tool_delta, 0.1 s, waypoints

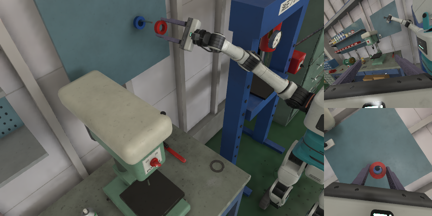R -51 497 1041, -86 -8 50, 37 -77 52, 59. L 790 771 290, -91 7 40, 40 23 89, 128. Camera 2107, -7 69 72, 100 10 0

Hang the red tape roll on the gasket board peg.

R494510538500498503490 L500500500
